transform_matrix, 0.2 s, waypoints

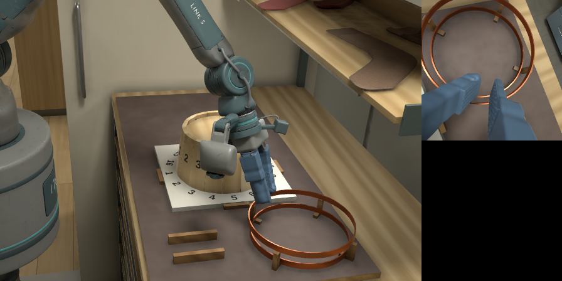R 606 -233 110, 28 -32 -91, -56 -82 12, 18. Base. Camera 332 -1103 701, 16 87 -46, 99 -16 5
matrix: 0.783 -0.557 0.278 0.606 -0.471 -0.822 -0.319 -0.233 0.406 0.119 -0.906 0.110; gripper: 0.018
base: 0.000 0.000 0.000

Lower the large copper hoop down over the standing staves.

matrix: 0.724 -0.670 0.163 0.600 -0.599 -0.728 -0.332 -0.246 0.341 0.142 -0.929 0.109
